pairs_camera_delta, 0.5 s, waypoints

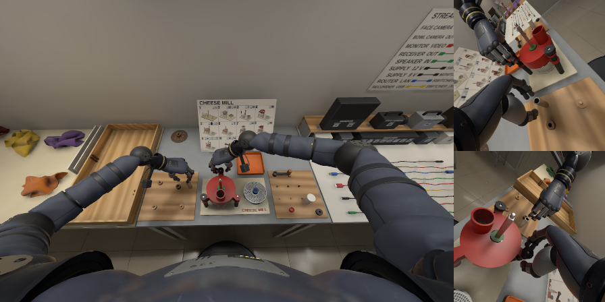R -25 88 721, 1 58 82, -100 2 -1, 32, tips 15 23 124, 24 71 125, 6 70 126, -10 40 66, -21 39 59. L -202 127 724, 0 58 81, -98 15 -11, 29, tips 15 -24 124, 24 -69 125, 7 -69 125, -10 -40 66, -21 -39 60. Base. Head 0 54. Camera 1625, 0 -58 -81

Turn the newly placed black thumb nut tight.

R: position x=-1 y=+0 z=+0 rotation rx=+0.0 ry=-30.1 rz=-41.1 grip=-9 thumb thumb_x=+1 thumb_y=+5 thumb_z=+0 index index_x=+0 index_y=-5 index_z=+0 middle middle_x=+0 middle_y=-5 middle_z=+0 ring ring_x=+0 ring_y=+0 ring_z=+0 little little_x=+1 little_y=+0 little_z=+0 | L: position x=+0 y=+0 z=+0 grip=+1 thumb thumb_x=+0 thumb_y=+0 thumb_z=+0 index index_x=+0 index_y=+0 index_z=+0 middle middle_x=+0 middle_y=+0 middle_z=+0 ring ring_x=+0 ring_y=+0 ring_z=+1 little little_x=+1 little_y=+0 little_z=+0 | base forward=+0 left=+0 turn_left=+0.0
